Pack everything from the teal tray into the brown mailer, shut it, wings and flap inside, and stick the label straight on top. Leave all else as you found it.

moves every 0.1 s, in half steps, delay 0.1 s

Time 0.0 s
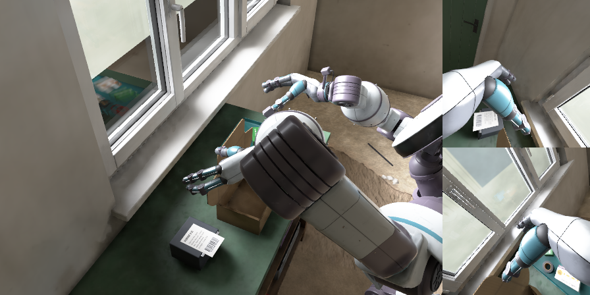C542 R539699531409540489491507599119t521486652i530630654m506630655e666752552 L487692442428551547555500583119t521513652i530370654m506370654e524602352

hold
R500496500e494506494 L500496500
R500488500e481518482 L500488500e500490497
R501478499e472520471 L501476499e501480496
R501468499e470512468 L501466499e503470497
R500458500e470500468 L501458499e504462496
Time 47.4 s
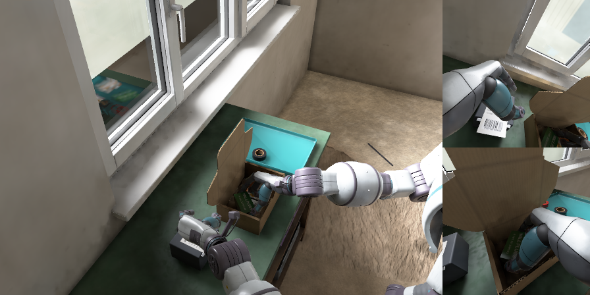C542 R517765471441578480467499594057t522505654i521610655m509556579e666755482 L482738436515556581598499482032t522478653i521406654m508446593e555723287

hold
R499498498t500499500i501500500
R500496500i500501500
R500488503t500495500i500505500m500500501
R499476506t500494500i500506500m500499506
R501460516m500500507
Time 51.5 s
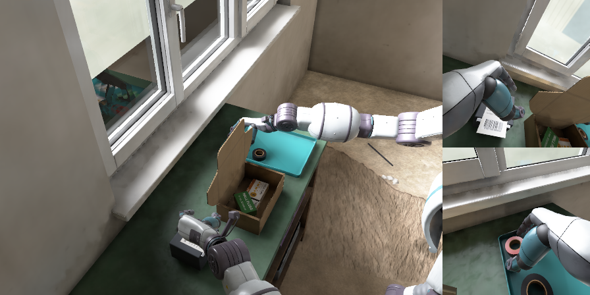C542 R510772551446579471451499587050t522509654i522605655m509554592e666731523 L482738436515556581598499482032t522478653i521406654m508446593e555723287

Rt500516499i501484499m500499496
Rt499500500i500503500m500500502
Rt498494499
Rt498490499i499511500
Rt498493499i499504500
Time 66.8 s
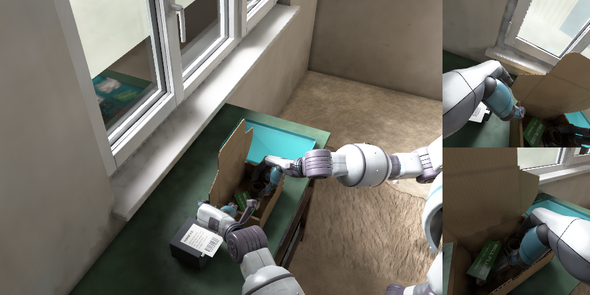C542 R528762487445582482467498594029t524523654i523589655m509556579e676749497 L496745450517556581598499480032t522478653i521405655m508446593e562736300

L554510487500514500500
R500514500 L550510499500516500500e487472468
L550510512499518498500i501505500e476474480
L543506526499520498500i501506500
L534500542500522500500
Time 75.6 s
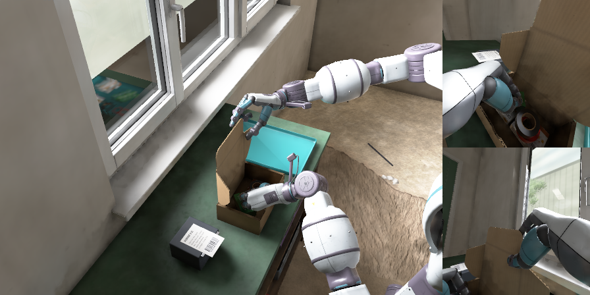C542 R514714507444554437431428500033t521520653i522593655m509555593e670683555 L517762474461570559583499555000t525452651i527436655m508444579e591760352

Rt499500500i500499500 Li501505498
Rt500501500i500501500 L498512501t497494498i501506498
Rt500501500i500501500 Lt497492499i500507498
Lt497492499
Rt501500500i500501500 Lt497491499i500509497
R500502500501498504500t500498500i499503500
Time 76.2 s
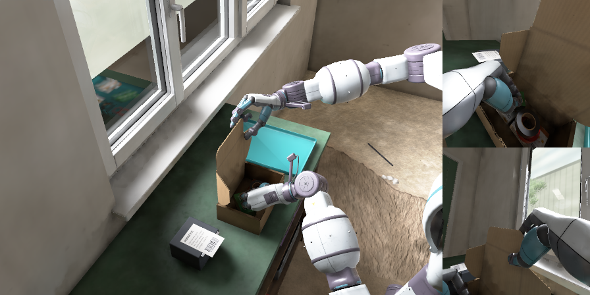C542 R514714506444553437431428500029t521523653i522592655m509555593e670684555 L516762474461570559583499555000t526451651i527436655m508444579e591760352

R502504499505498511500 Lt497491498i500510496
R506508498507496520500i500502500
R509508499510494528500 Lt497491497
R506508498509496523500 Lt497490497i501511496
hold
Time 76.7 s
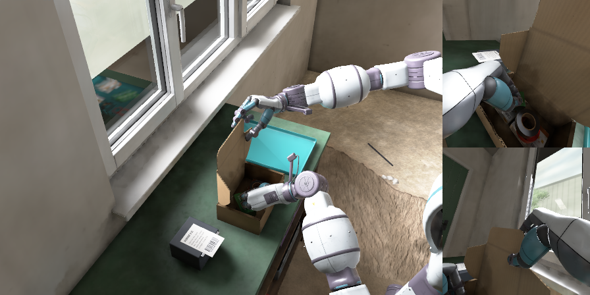C542 R516715506438549438442419494032t521522653i522594655m509555593e671690552 L517762474461570560583499555000t525451652i526436655m508444579e591760352

R497502500500498503500 L497514500
R498502501 L497514500t498490497i502512496
L498512501
L498512501
R500502500502500506500
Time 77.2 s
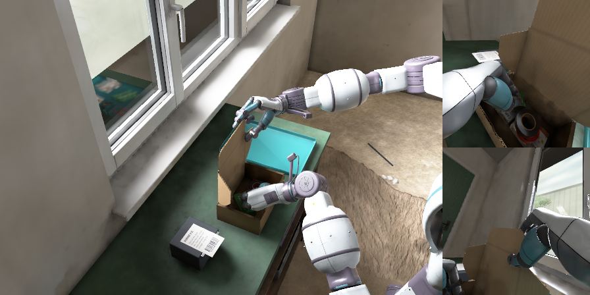C542 R516715505437547438446416492032t521522653i522595655m509555593e671693551 L517762474461570559583499555000t525450652i526436655m508444579e591760352

R504504499505498518500i500499500
R510508498510494528500
R512508496513492532500
R511510495513490532500
R514510492512488531500
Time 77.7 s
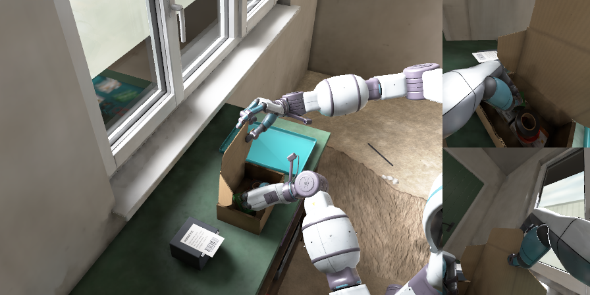C542 R518715505431539439463409484032t522522653i522595655m509555593e671699548 L517762474461570559583499555000t525450652i526435655m508444579e591760352

R514510492512488531500i500499500
R515510494513486532500t498500500i500498500
R514510495515486531500t497500500
R511512495515484531500i500497500
R508514494516484530500t495500500
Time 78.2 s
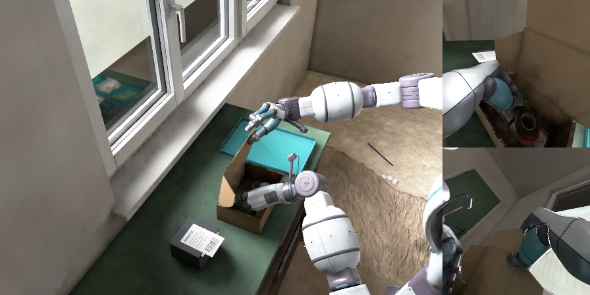C542 R523717503429527435492405469033t524521653i521596655m509555593e668705544 L517762474461570559583499556000t525450652i526435655m508444579e591760352

R507514495517484527500i500496500
R503514498517482527500t494500500
R500514500520482528500i500495499 L498514501
R498520501519484523500t494498499
R496530501514488517500
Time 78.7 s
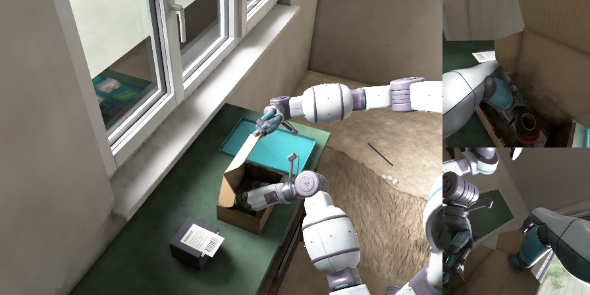C542 R525719501433520428522413456031t523524653i521595655m509555593e659707542 L517762474461570559583499556000t525450652i526435655m508444579e591760352

R496542501
R494554502495502493500t497495500i501494500
R494556502487510482500t500498500i501496500
R494550502484514477500t503505500i501494500m500500499
R494540502482516474500t504511499i502490499m500499496
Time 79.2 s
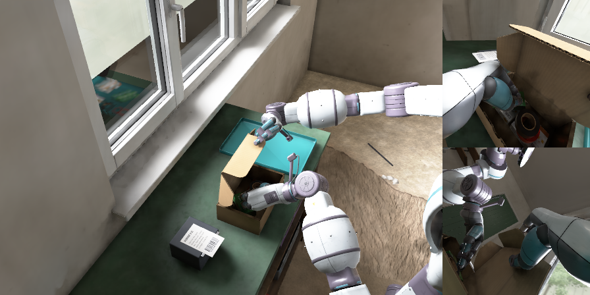C542 R525729502434519427524414455035t518521653i521597655m509555593e655711539 L517762474461570559583499556000t525450652i526435655m508444579e591760352

R495534503483516473500t503513499i501487499
R500522507485516471500t502508499i501488499m500500496e542498507
R515500514485516471500t500492501i499499500m500501503e556482517
R528484527485516471500i500501500 L498512501
R539472541487514470500i500503500
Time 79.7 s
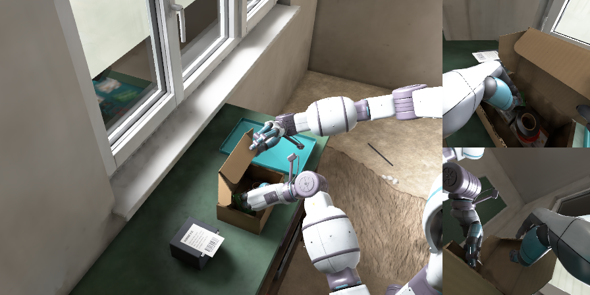C542 R525735502430524433499406467019t522533652i522592654m509554588e665712539 L517762474461570560583499555000t525450652i526435655m508444579e591760352

R539476548485514469500
R532482549484514470500i500499500
R521494541482514471500i500498500 L498514501
R511506534480514472500
R505512528479514473500
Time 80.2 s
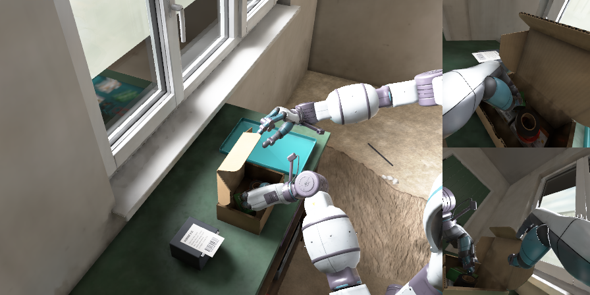C542 R534730513429535438470406482032t521522653i522595655m509555592e683702545 L517762474461570559583499555000t525450652i526435655m508444579e591759352

R503516525480516475500
R503516525480516475500
R504514524482516474500
R503514525482516474500
R502514523479514473500
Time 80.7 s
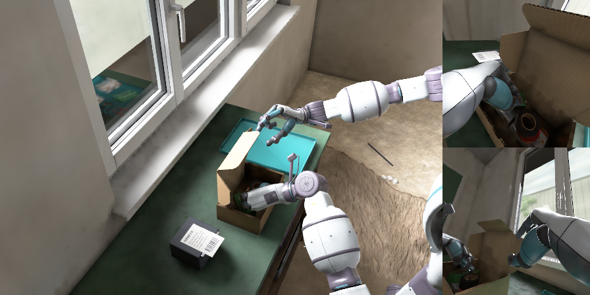C542 R536733521431541441444417508032t521522653i522594655m509555592e691698546 L517762474461570559583499555000t525450652i526435655m508444579e591759352

R503516525480514472500
R500514524482516474500
R498514521482516474500
R494514516482516474500
R489510512482514474500
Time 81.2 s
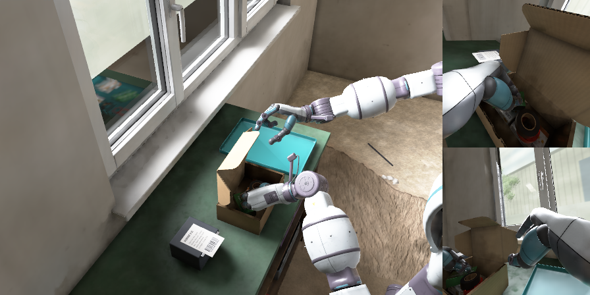C542 R537737527434547442429437531032t521522653i522594655m509555592e695693548 L517762474461570559583499555000t525450652i526435655m508444579e591759352

R487512509480514472500
R487510509480516472500
R487512509482516474500
R487512509482514474500
R486512508482514474500
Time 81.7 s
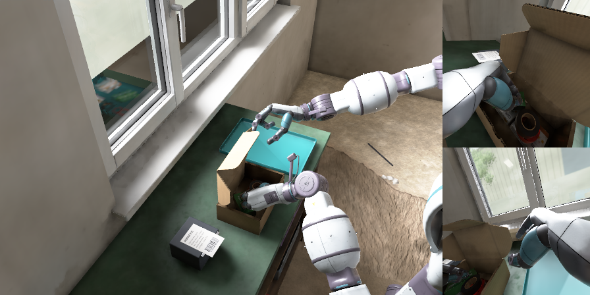C542 R535740530437551441422461549032t521522653i522594655m509555592e694688550 L517762474461570559583499556000t525450652i526435655m508444579e591759352

R485510510482514474500
R485512510480514472500
R487508509484514474500
R492508506489510481500
R495506503494506487500
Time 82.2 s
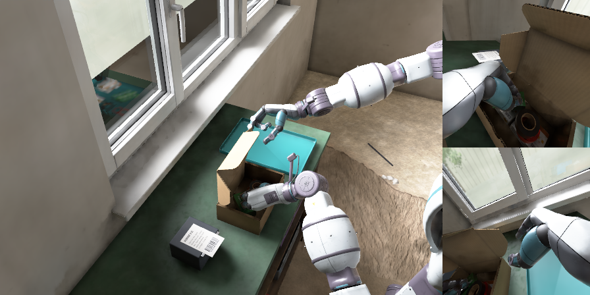C542 R531743532442555439425493566032t521522653i522594655m509555592e688679555 L516762474461570559583500556000t525450652i526435655m508444579e591759352

hold
hold
R498502501
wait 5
R497502502
hold
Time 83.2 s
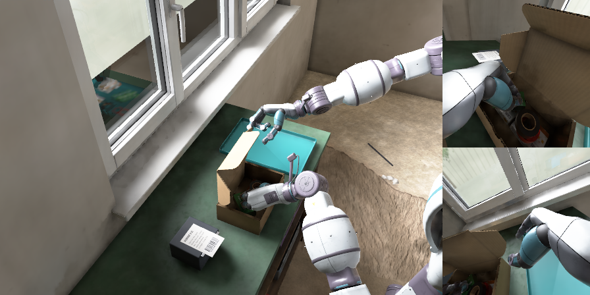C542 R531744533444556439426499568032t521522653i522594655m509555592e687676556 L517762474461570559583499556000t525450652i526435655m508444579e591759352

hold
hold
R494502487
R487502470
R481502452
R485502444499498498500
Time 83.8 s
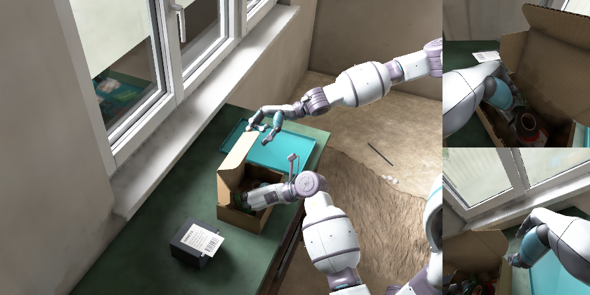C542 R530744531444556439426499568032t521522653i522594655m509555592e686679555 L517762474461570559583499556000t525450652i526435655m508444579e591759352

R507502451499496498500
R531504464500494500500
R544508469498490501500
R546510468498486501500 L498512501
R537512462500482500500
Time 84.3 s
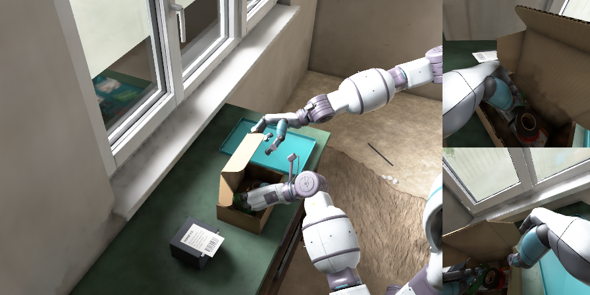C542 R534745518447556437423500564033t521522653i521596655m509555592e689683553 L517762474461570559583499555000t525450652i526435655m508444579e591759352

R528514453500480500500
R509508447499480498500i500496500
R494502446500478497500i500495500
R478496452502480499500
R469494459502482499500
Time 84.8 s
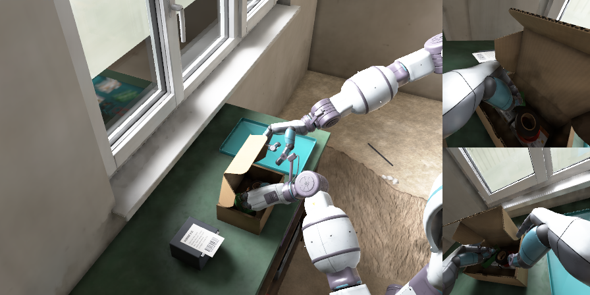C542 R540746505458556429413500550033t521522653i521596655m509555592e685673557 L517762474461570559583500556000t525450652i526435655m508444579e591759352

R470496472500486497500i500497499 L498514501
R476496487500492497500
R497502502500498500500
R518506519500508500500i499502500
R532510531499514498500
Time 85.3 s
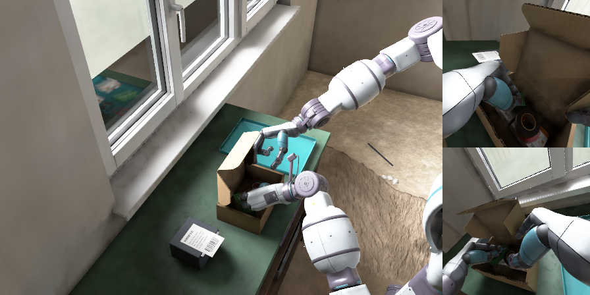C542 R535745499465557425409500542030t521522653i522590654m509555592e672664560 L516762474461570559583499556000t525450652i526435655m508444579e591759352

R534510538498516501500i499503501
R528506539498516501500i499503501 L498512501
R522508536498514501500
R512504524i500501500
R504504509500504500500
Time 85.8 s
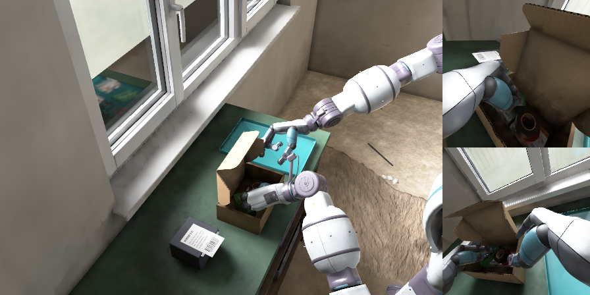C542 R542747508456556430416500554032t521522653i521594655m509555592e690675556 L516762474461570559583499555000t525450652i526435655m508444579e591759352

R498502504
L498514501
hold
hold
R498502501501498502500 L498500501t497491497i501511496e474496494
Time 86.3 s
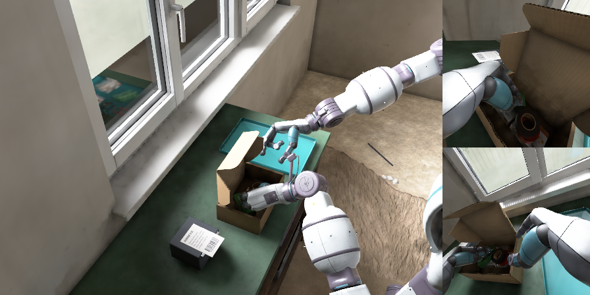C542 R543747509455557431416500555032t521522653i521594655m509555592e692676555 L516762474461570559583499556000t525450652i526435655m508444579e591759352

R498500501502498503500 L498486497497502500500t497502500i499499500m500501504e450490484
L499470484498510501500t497519501i497480501m500502509e454488466
R503498500501500502500 L503456469502516503500t499525501i497472500m500500510e467488445
R503496500502498503500 L507462451503524505500t499524501i497474499m500500508
R503496500503496505500 L506470439503532508500m500500506
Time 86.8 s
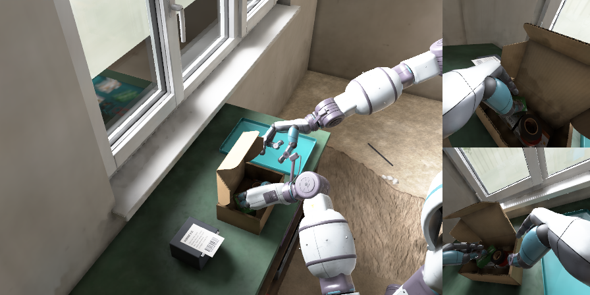C542 R543747510454557431416497554032t521522653i521594655m509555592e692677555 L517755469465569563588501548018t522469653i523415656m508446588e582757345

R502492506509492513500 L505476433503536508500m500500503
R504488512515488521500 L503478432505536507500m500500502e459448358
R506486515517484525500 L505478433505536507500e456436357
R507484517518484526500e509500499 L504478436505536507500e455424363
R509484516520484528500 L497480446506536508500e453416377
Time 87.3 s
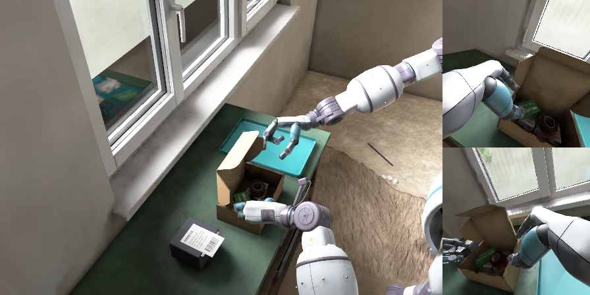C542 R544743513452557434413477543032t521522653i521594655m509555592e693675555 L519748452482566573598507518032t521478654i522406655m508446593e572746311

R509484516520484528500 L487480458506536508500
R504482517520484528500 L479480471505536507500
R504484517518484526500 L473482480505536507500
R503484515518482526500 L470482482505536507500
R498482514520482528500 L469482483505536507500
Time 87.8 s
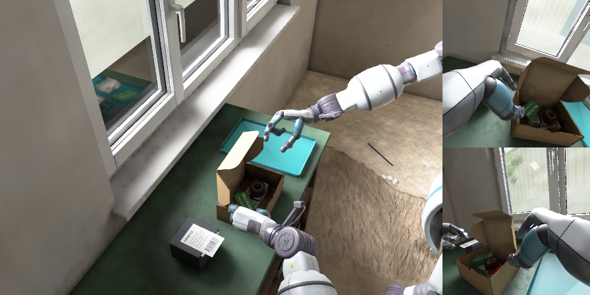C542 R545739516448557437416451525032t521522653i521594655m509555592e696676554 L516743444500563578598513489032t521478654i522406655m508446593e558724285

R488478511520484528500 L468482486503538508500
R481478508518484526500 L468482489505536507500
R476478507516486523500 L465484495505532507500
R475480503514488520500 L466486504503528505500
R478480503514488517500 L467486509503524505500
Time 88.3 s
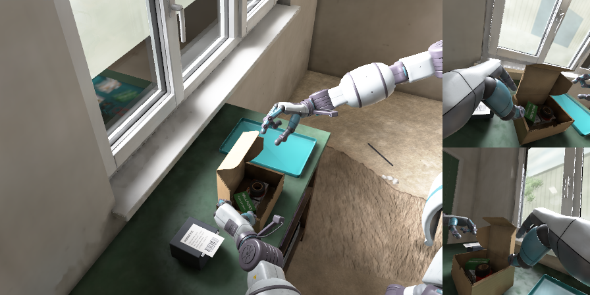C542 R541732520443555439431428500032t521522653i521594655m509555592e691678555 L508738441523561576587522457032t521478654i522406655m508446593e542701277

R482486503512490514500 L471490508502520503500
R487488502508494511500 L477492509502516503500
R490490502507494510500 L478492510502514503500
R488490501507494510500 L479494512501514502500
R487490502507494510500 L479492512501512502500
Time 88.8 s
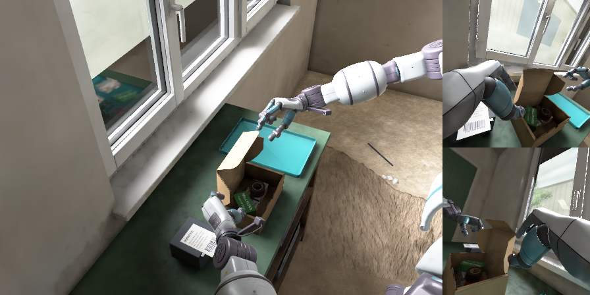C542 R537728520441554440440421487032t521522653i521594655m509555592e685680555 L503735444533560573578526443032t521478654i522406655m508446593e529686281

R488492504507494510500 L479494512502512503500
R490488502507494510500 L481494511501512504500
R488488501507494510500 L481492511500512503500
R488490501507494510500 L481494511501512502500e461444532
R488490504507494510500 L481494511501514502500e467454533
